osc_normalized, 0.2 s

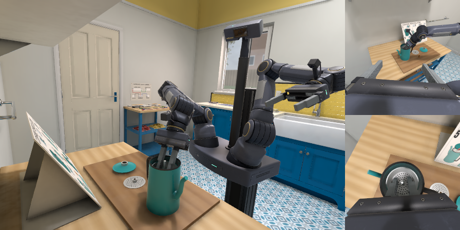R 557 206 141, 45 30 -84, 56 -83 0, 26. L 207 355 359, 86 -29 -43, -34 -94 -5, 110. Base. Camera 803 647 409, -51 -84 -18, -86 51 5

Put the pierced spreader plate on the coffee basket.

[0.001, -0.001, 0.140, 0.000, 0.000, 0.000, 0.53, 0.000, 0.000, 0.000, 0.000, 0.000, 0.000, -1.00, 0.000, 0.000, 0.000]
